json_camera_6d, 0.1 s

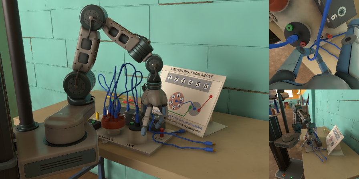R 82 147 1104, 2 96 27, 92 9 -38, 4, tips 0 -10 158, 124 0 138, 0 13 157, -124 0 138. Base. Camera 529, -2 -96 -27
{"arm": {"position": [0.082, 0.147, 1.104], "rotation": [0.391, -0.256, 0.884, 0.920, 0.088, -0.382], "gripper": 0.004, "thumb": [0.000, -0.010, 0.158], "index": [0.124, 0.000, 0.138], "middle": [0.000, 0.013, 0.157], "ring": [-0.124, 0.000, 0.138]}, "base": [0.000, 0.000, 0.000]}

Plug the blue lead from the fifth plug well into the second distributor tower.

{"arm": {"position": [0.082, 0.147, 1.104], "rotation": [0.391, -0.256, 0.884, 0.920, 0.089, -0.382], "gripper": 0.000, "thumb": [0.000, -0.006, 0.157], "index": [0.124, 0.000, 0.138], "middle": [0.000, 0.008, 0.157], "ring": [-0.123, 0.000, 0.139]}, "base": [0.000, 0.000, 0.000]}
